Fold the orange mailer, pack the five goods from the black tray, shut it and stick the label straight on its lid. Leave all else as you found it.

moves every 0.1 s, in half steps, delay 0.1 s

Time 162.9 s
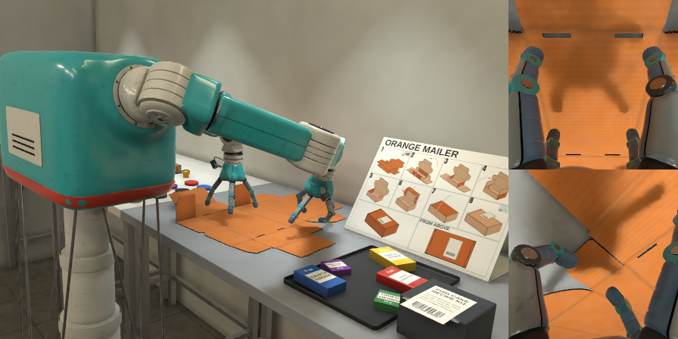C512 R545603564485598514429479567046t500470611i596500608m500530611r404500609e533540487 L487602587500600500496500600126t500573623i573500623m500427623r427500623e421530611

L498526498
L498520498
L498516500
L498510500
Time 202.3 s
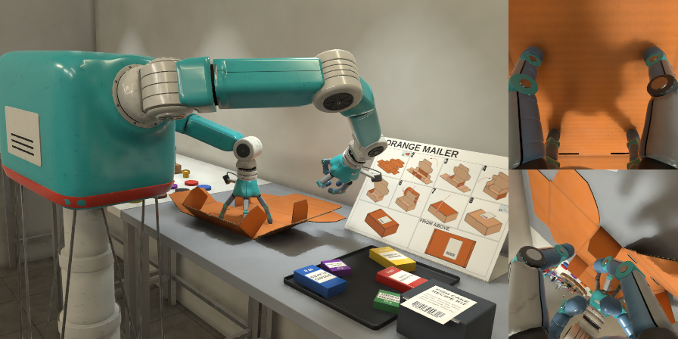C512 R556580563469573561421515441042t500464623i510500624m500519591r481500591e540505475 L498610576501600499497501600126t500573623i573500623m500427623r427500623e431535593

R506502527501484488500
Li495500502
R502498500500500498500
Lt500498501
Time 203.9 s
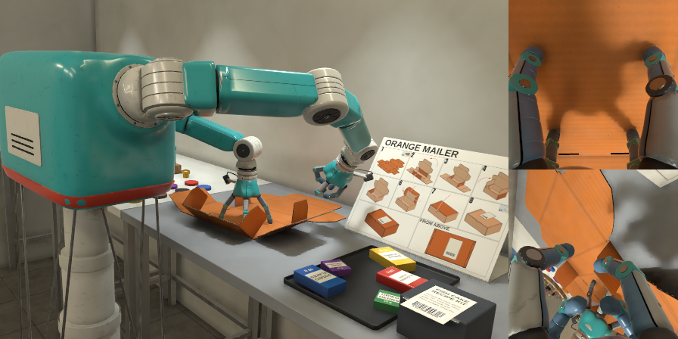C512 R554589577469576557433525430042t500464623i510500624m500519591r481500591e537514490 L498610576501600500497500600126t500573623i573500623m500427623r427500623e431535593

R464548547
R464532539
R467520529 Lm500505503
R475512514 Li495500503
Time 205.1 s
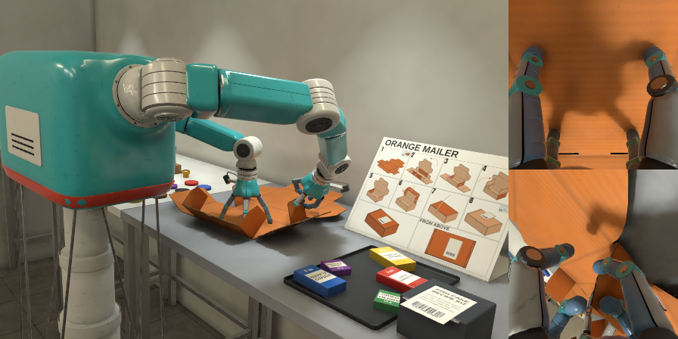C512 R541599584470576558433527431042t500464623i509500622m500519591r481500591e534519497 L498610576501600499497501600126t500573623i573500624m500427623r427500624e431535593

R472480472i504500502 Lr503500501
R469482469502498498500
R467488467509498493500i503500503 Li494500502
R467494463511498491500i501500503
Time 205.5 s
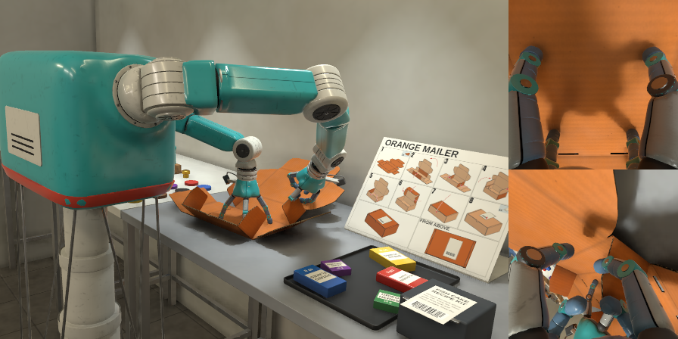C512 R537593580472575560434530431042t500464623i510500622m500519591r481500591e537512491 L498610575501600500497500600126t500572623i573500623m500427623r427500623e431535593

R465498463509498491500i502500503 L498518502r503500501
R465502465509498491500i505500504 Lt500497502
R465506465511498491500i510500504 Lm500506503
R467510463513498489500i515500505 Lt500496502
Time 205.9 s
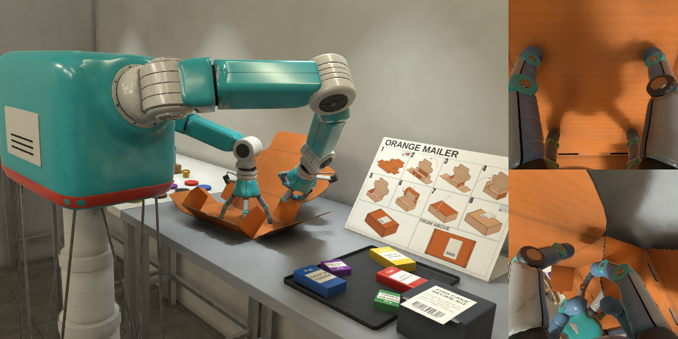C512 R531591574479571567438543434042t500464623i505500622m500519591r481500591e539507483 L498610575501600500497500600126t500572623i573500623m500427623r427500623e431535593

R469514463513500487500i514500504
R471518467513500487500i513500504 Lt500497501
R473522470511500489500i514500504
R476524474509498491500i516500506 Li494500503
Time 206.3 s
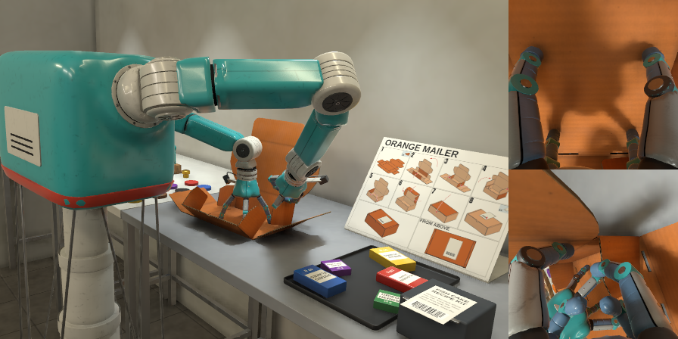C512 R525592568486565575443556440042t500464623i505500620m500519591r481500591e540507477 L498610575501600500497500600126t500572624i573500623m500427623r427500623e431535593

R482522478507498493500t500502499i520500507 Lt500498500
R489518487t500504498 Lr502500500
R497514494i519500507
R498514496498500502500
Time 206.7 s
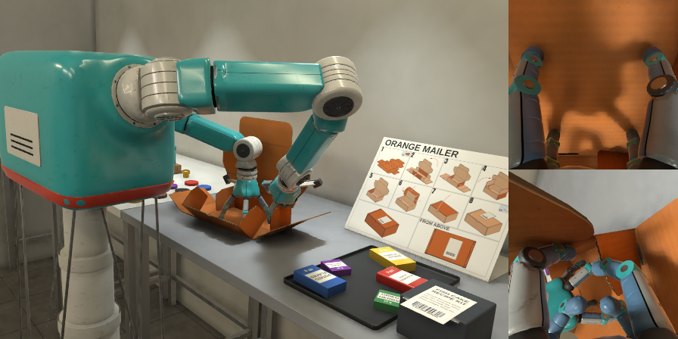C512 R522593565489562578446562443039t500467621i507500621m500519591r481500591e541509474 L498610575501600499497501600126t500572623i573500623m500427623r427500623e431535592

Lt500498501
Li494500502
Ri518500507 L496514504t500495501i492500501m500508501r507500501
L489488509t500488501i487500500m500513500r514500501
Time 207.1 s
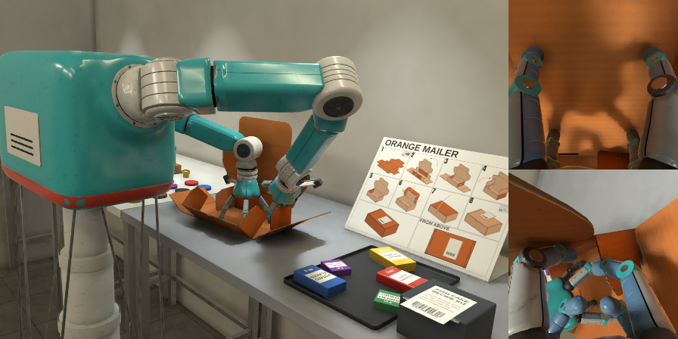C512 R522593565489562578446562443037t500469621i507500621m500519591r481500591e541509473 L498610575500600499497501600126t500572623i573500623m500427623r427500622e431536592

Ri517500507 L483460515t500488500i488500500
Ri518500507 L476432520502498500500t500490499i490500499m500511499r512500500
Ri519500507 L466420521500498500500t500494499i490500499m500510499r511500499
Ri520500507 L458420524498498498500t500495500i489500500m500511500r510500500e462448573
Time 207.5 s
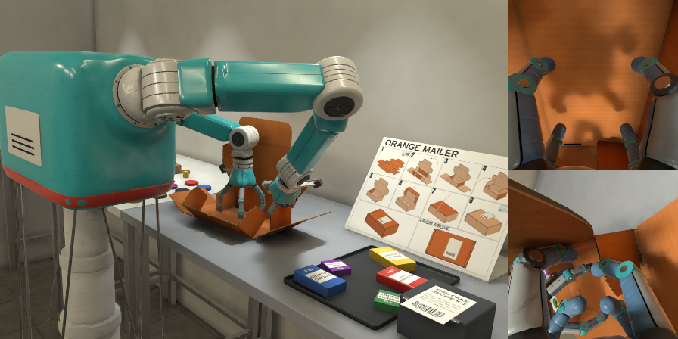C512 R522593565489562578446562443037t500469621i506500620m500519591r481500591e541509473 L494600579500600501496499600104t500559623i558500623m500442623r442500623e429531600

L452420526496500496500t500495500i495500500m500505500r505500500
L446426519489500489500t500494500i495500500m500505500r504500500
Ri519500507 L445432509481500482500t500498500i498500500m500502500
L449444504478502478500t500489500i476500497m500524497r524500497
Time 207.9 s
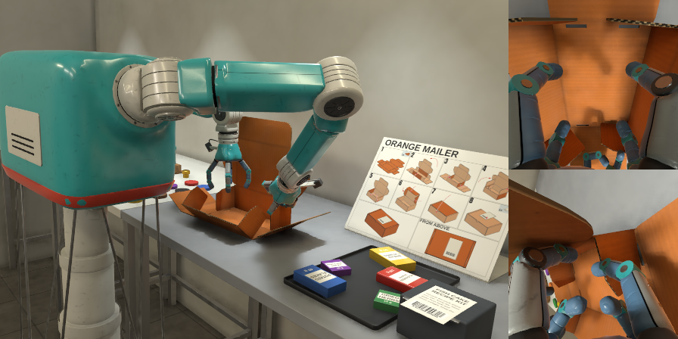C512 R522593565489562578446562443037t500469621i507500620m500519591r481500591e541509473 L483584583507600495496505600089t500552623i550500623m500450623r450500623e418521616

L454454500478504476500t500499500i499500500m500501500r501500500
L460468499478508474500t500493500i492500500m500508500r508500500
L468480499480512472500t500502500i510500501m500490501r490500501
L474490498482514472500t500501500i507500500r493500500
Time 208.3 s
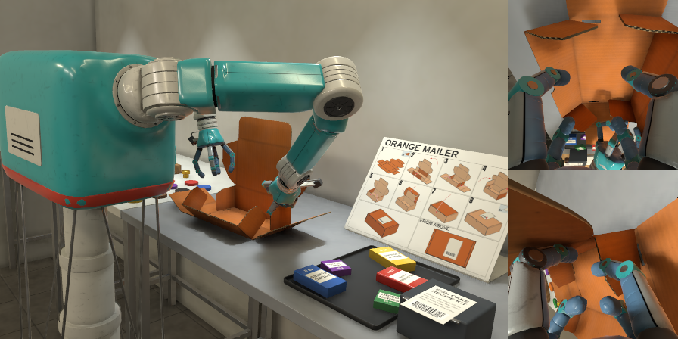C512 R522593565489562578446562443037t500469621i507500620m500519591r481500591e541509473 L474575583526594479503521598075t500547623i541500623m500459623r459500623e401521630

L476492496482514472500
L476494498484514471500
L476496498484514471500
L476498496484516471500
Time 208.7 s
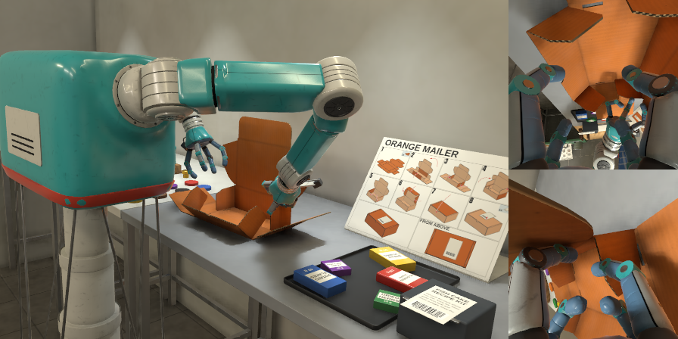C512 R522593565489562578446562443037t500469621i507500620m500519591r481500591e541509473 L469573582542584465519529594083t500549623i548500623m500452623r452500623e386527635

L476498496484516471500
L476496496482516470500
L476496496482514470500
L478498498484514471500
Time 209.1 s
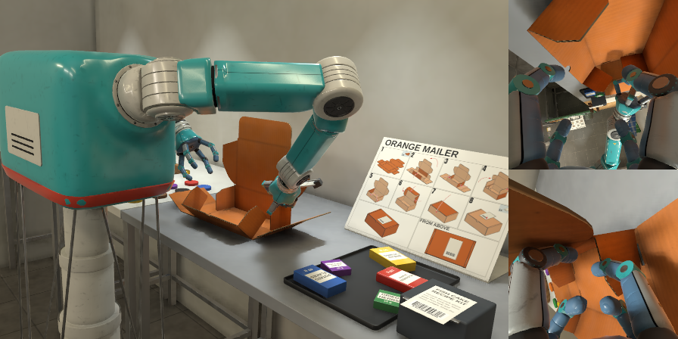C512 R522593565489562578446562443037t500469621i507500620m500519591r481500591e541509473 L464572581554568451536534587084t500549623i548500623m500452623r452500623e371534637

L478498498484516471500
L478496498484516471500
L478496496484514471500
L478496496484514471500
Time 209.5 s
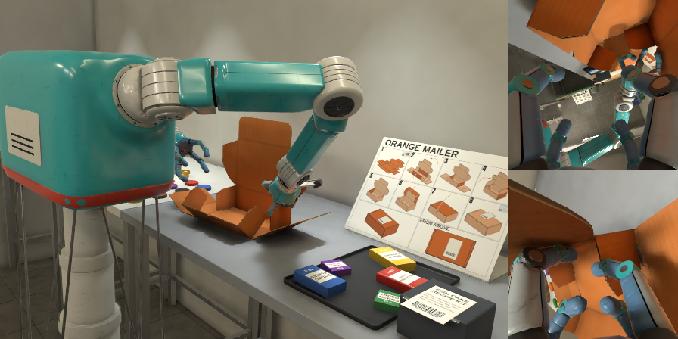C512 R522593565489562578446562443037t500469621i506500620m500519591r481500591e541509473 L459572580561549438553533578084t500549623i548500623m500452623r452500623e359542635

L480498496484514471500
L484500497486514473500
L491502493488512475500e485550469
L501508490490510481500
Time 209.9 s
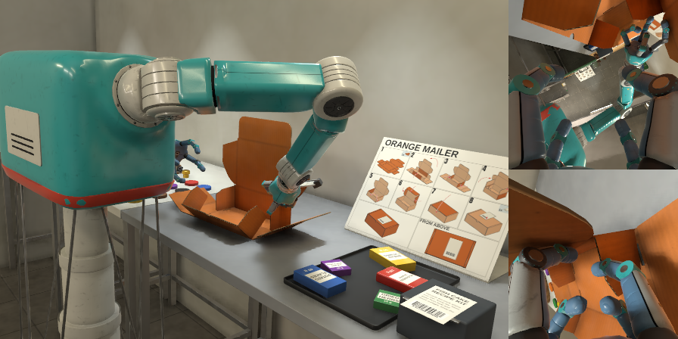C512 R522593565489562578446562443037t500469621i507500620m500519591r481500591e541509473 L455571579562529428567529569084t500549623i548500623m500452623r452500623e351554628

L511514487491506485500
L521520486495504492500
L527522484498504496500
L519514490
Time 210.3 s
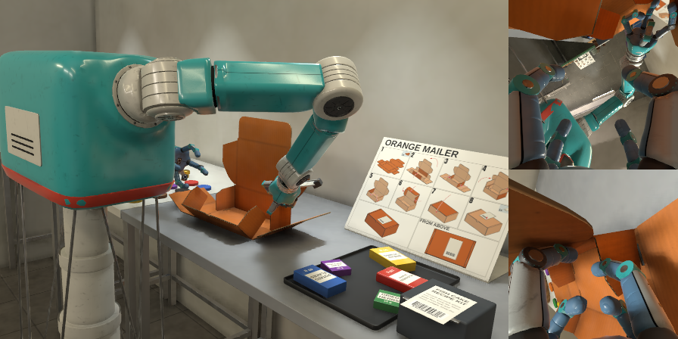C512 R522593565489562578446562443037t500469621i507500620m500519591r481500591e541509473 L458575577561519423572526564084t500549623i548500623m500452623r452500623e353563622

hold
hold
R498512498 L502498500
L504500502
L507508507
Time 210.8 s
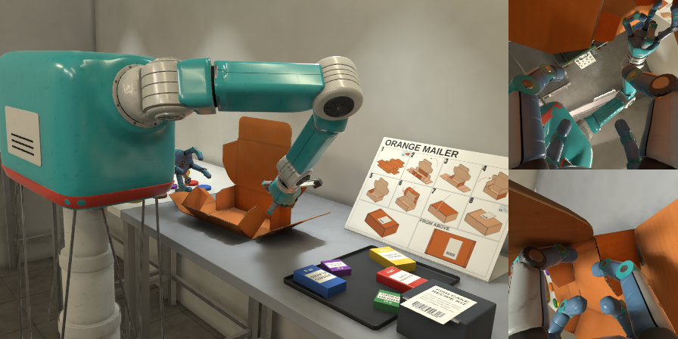C512 R522593565489562578446562443037t500469621i506500620m500519591r481500591e541509474 L460576576561519423573525564084t500549623i548500623m500452623r452500623e355565621

L511514513498500502500
L515510517494500505500
L516504519491500507500
L520506522491500509500
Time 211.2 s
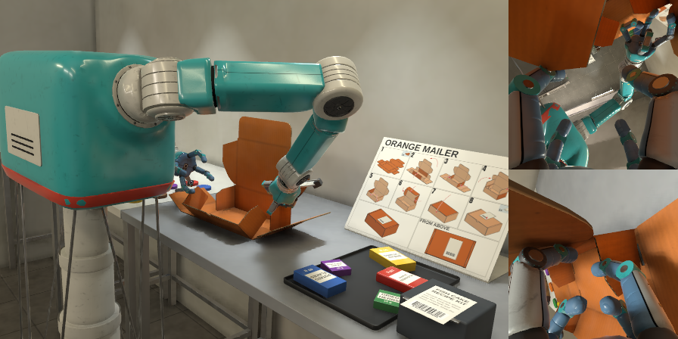C512 R522593565489562578446562443037t500469621i507500620m500519591r481500591e541509474 L462578579560518422572530563084t500549623i547500623m500452623r452500623e358566621

L526508526489500511500
L529512533483496515500i505500500e532498501
L531516537479492516500i508500500
L529522537478488518500i510500499
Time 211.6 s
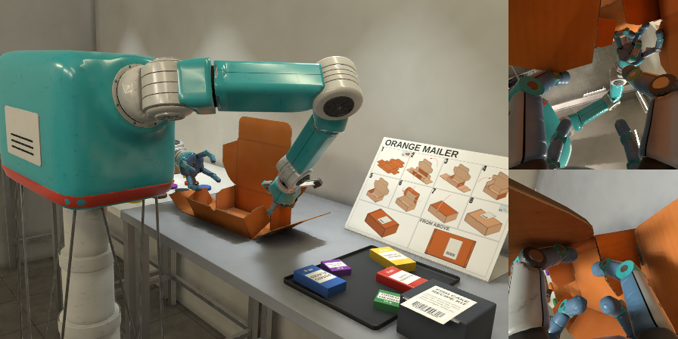C512 R522593565489562578446562443037t500469621i507500620m500519591r481500591e541509474 L467579585560515422568542560084t500549623i541500624m500452623r452500623e363565621

L527524536476484518500i513500499
L523524534476480518500i516500499
L521524530479480516500i519500499
L518522526483484515500i520500499
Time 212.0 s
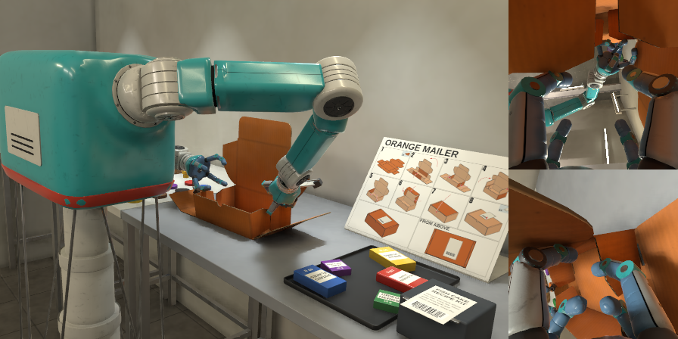C512 R522593565489562578446562443037t500469621i507500620m500519591r481500591e541509474 L473582592568510427554561558084t500549623i539500623m500452623r452500623e367567619

L514520521485488513500i521500498
L509516515491492509500i522500497
L505514508498494504500i521500497
L502514502i521500497
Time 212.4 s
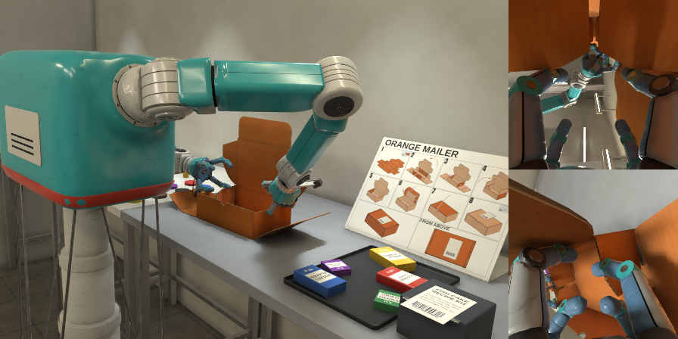C512 R522593565489562578446562443037t500469621i507500620m500519591r481500591e541509474 L476583597572508432544570556084t500549623i545500624m500452623r452500623e368567619

L498516498500500500500i520500497
L498516498i519500496
Ri518500507 Li519500496
Li520500496
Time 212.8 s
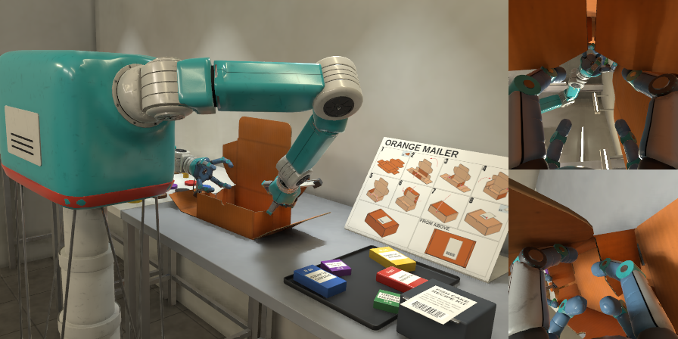C512 R522593565489562578446562443037t500469621i507500620m500519591r481500591e541509474 L477583597573508432544571555084t500549623i547500623m500452623r452500623e369568618

hold
hold
L496516498502500500500
R498508496 L496518496500500502500i521500496e496502500
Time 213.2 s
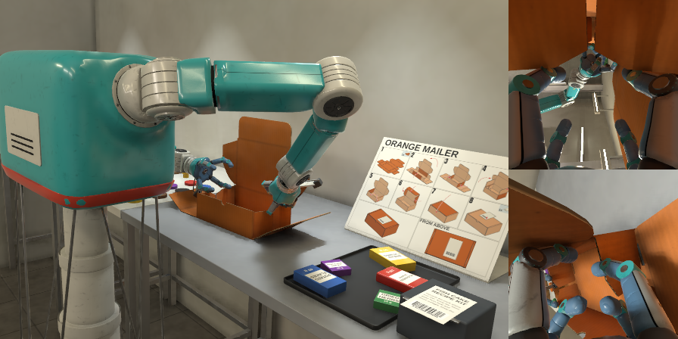C512 R522593565489562578446562443037t500469621i507500620m500519591r481500591e541509474 L477583597573508432544571555084t500549623i547500623m500452623r452500623e369567619

R498492496 L494518495498498504500
R496474496
R501460492 L493518493500500502500i521500496
R505452484i506500503
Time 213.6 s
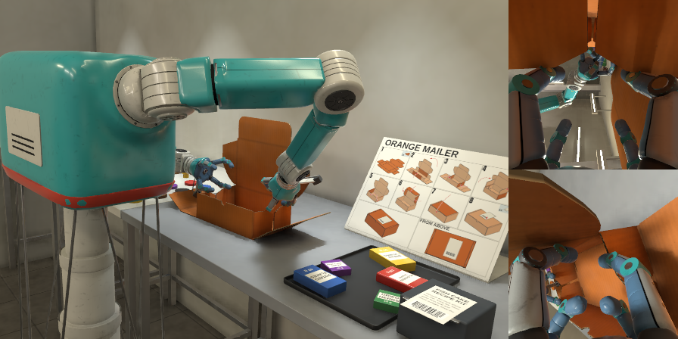C512 R521590564488563577446561442037t500469621i520500626m500519591r481500591e541506473 L477583598573508432542573554082t500547623i548500623m500452623r452500623e368567619

R517450463i493500499
R529452444498502502500i488500497 Lt500503499
R535462439495506508500i488500496
R535474445491508513500
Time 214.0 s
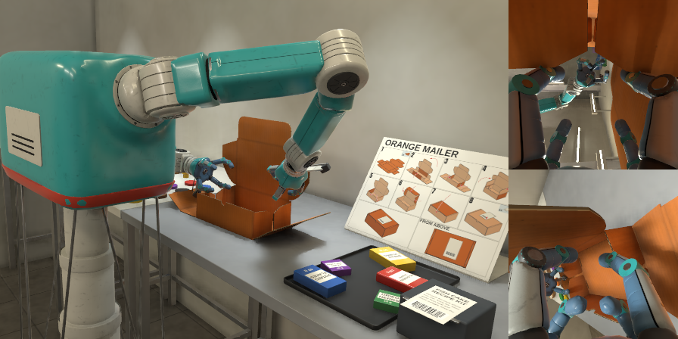C512 R526580555489563577444560443037t500469621i516500626m500519591r481500591e540497464 L477583598573509432541574554082t500547623i548500623m500452623r452500623e368567620

R532484455484512519500i496500498 Lt500504500
R530490460482516523500
R529494464482518525500
R531496465480518524500 Lt500504500
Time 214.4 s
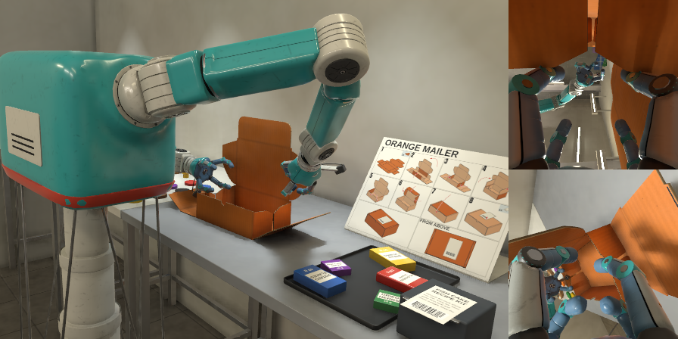C512 R533577545487569571431544443037t500469621i510500623m500519591r481500591e538492454 L477583598573508432541574554082t500547623i548500623m500452623r452500623e368567620

R531496465480518524500 Lt500505500
R531494465480518522500
R531494465480518522500
R531496465480518524500 Li520500497
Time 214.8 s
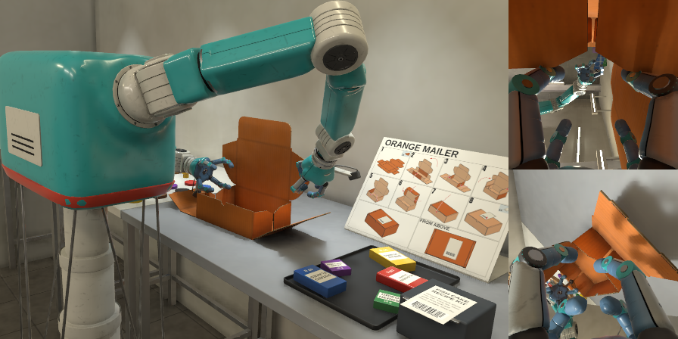C512 R540577537483577562417523449037t500469621i510500623m500519591r481500591e536487452 L477583597573509432541573554083t500548623i549500623m500452623r452500623e368567620

R531496465482518525500e499502492
R531496465482516523500e499506486 Lt500505500
R529498462480516522500e501508490 Li519500496
R529500466480518524500e503510494
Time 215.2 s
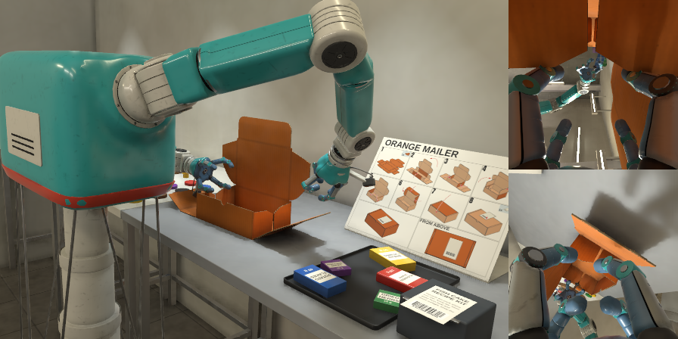C512 R546576529476581554409501459037t500469621i510500623m500519591r481500591e535486450 L477583597573509432541574554083t500549623i550500624m500452623r452500623e368567620

R525510466480518524500e506518501
R521522468480518524500e508524503 Li518500496
R515538469480518522500e512538505
R509552471482518523500
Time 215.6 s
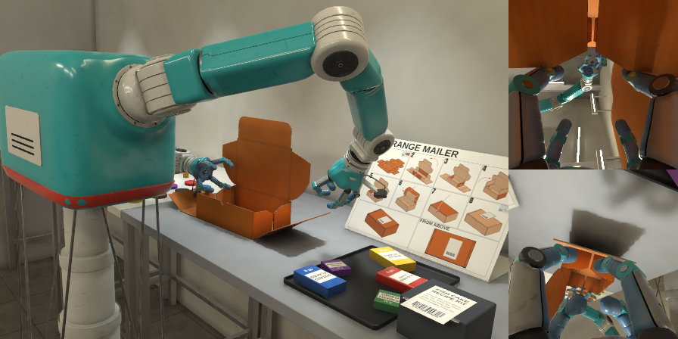C512 R551580522468583545406478473037t500469621i510500623m500519591r481500591e536490450 L477583597573509432541573554084t500549623i550500624m500452623r452500623e368566620

R500566472482518525500 Li517500496
R498568476482516523500
R497546486489510513500
R498516496
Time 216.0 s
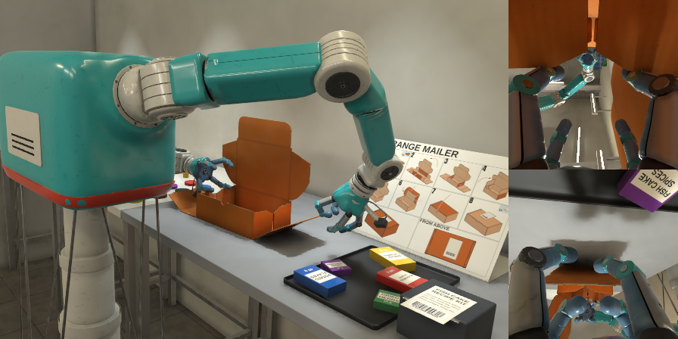C512 R551594516459583538409460489037t500469621i510500623m500519591r481500591e539499453 L477583597573509432541573554083t500549623i549500624m500452623r452500623e368567620

hold
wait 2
Lt500505499
Rt500495502i509500503m500503509r497500509
Rt500481505i529500506m500517526r483500526 Li517500496
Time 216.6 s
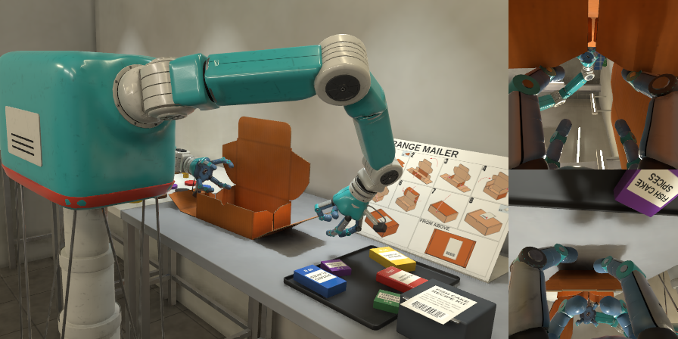C512 R551594516459583539409460489037t500469621i510500623m500519591r481500591e539500454 L477583597573509432541573554083t500549623i549500624m500452623r452500623e368567620

Rt500470505i550500503m500539532r460500532
Rt500468501i553500497m500547522r452500522
Rt500476498i539500494m500535508r465500508
Rm500521499r480500499
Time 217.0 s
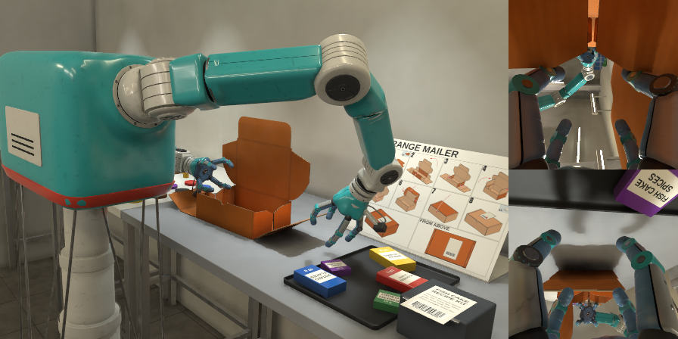C512 R551594516459583539409460489098t500441626i552500629m500552624r448500624e539500454 L477583597573509432541573554083t500548623i548500623m500452623r452500623e368567620

Rt500494498
Li518500497
Rt500504500i497500500m500495500r504500500
R502500504496500498500t500513500i489500500m500487500r512500500
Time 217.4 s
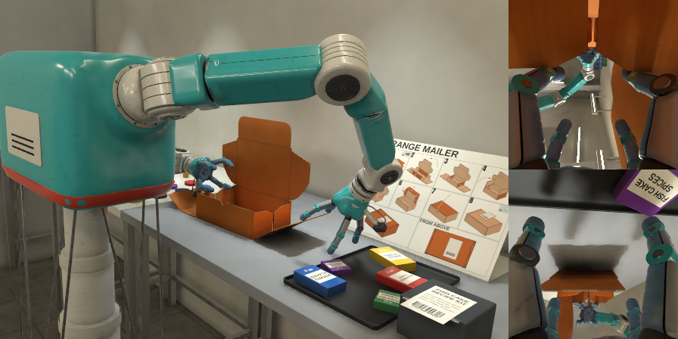C512 R551594516459583539409460489126t500428623i572500623m500573623r428500623e539500454 L477583597573509432541573554083t500548623i548500623m500452623r452500623e368567620

R503500510494500495500i489500500r512500500
R505500514495500494500t500510499i490500499m500490499r510500499e501500510
R505502512495500492500i497500499m500496499r504500499e501502506 Li518500497
R503504510495500494500t500498500i497500500m500497500r502500500
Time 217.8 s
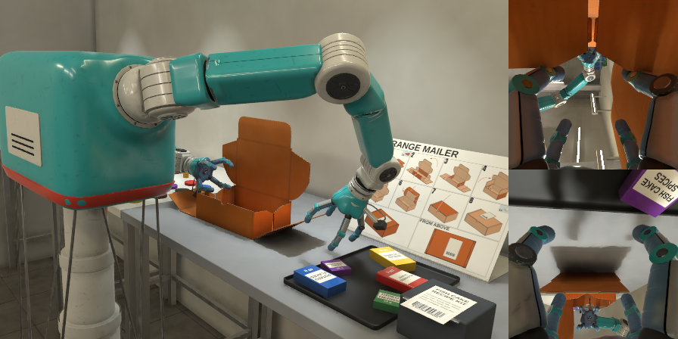C512 R552595517462585536408463491105t500441623i560500624m500559623r441500623e540500456 L477583597573509432541573554083t500548623i548500623m500452623r452500623e368567620

R501504512494500495500t500498500i498500500
R501508512496500496500t500501500
R501510512t500502500i496500500m500495500r505500500 Lt500506500
R501514510498500498500t500511500i483500500m500483500r517500500
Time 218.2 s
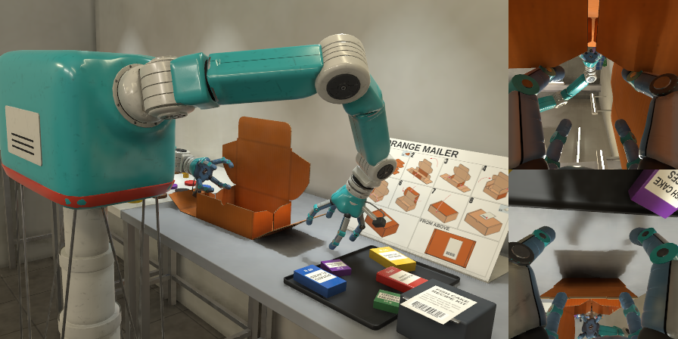C512 R552596520465588533406466492102t500441623i558500623m500557623r443500623e540500459 L477583597573509432541573554083t500549623i549500623m500452623r452500623e368566619

R499516512t500501500i500500499m500501500r499500500
R493518515502500502500i504500500r495500500 Lt500505500
R488516519505500506500
R480510526507500509500i504500500
